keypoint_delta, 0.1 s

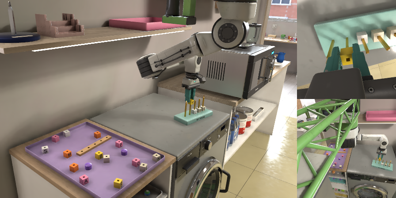R 243 507 1357, 0 100 0, 75 0 66, 23. Base. Camera 624, 1 35 94, 100 -3 0

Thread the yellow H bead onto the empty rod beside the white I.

R500520500506501506493501494
